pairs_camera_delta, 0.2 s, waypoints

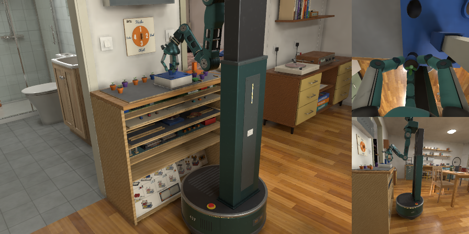R -32 -292 1738, -7 94 34, 98 0 19, 33, tips 0 -22 152, 22 13 152, -23 13 152. Base. Camera 1307, -4 -93 -37

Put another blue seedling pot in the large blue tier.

position x=+1 y=+12 z=+5 rotation rx=+0.2 ry=+1.3 rz=-3.3 grip=-15 thumb thumb_x=+0 thumb_y=+7 thumb_z=-3 index index_x=-11 index_y=-5 index_z=-5 middle middle_x=+12 middle_y=-5 middle_z=-5 | base forward=+0 left=+0 turn_left=+0.0
